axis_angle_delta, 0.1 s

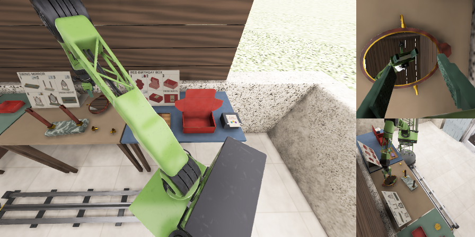R 1006 -128 152, 32 4 -95, 73 -65 22, 66. Base. Camera -17 131 758, 36 -54 -76, -83 -56 0

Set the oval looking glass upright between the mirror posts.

position: 1.5 -1.5 -1.1; rotation: -0.44 0.06 0.90 16.7
base: 0.0 0.0 0.0
